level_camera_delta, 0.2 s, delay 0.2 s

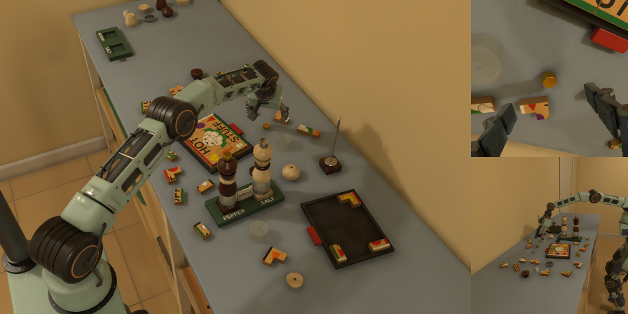R 108 1058 1226, 11 89 44, -97 0 25, 93. Base. Camera 1135, 0 72 70, 100 0 0

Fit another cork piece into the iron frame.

R495500510500502499500 B500500500
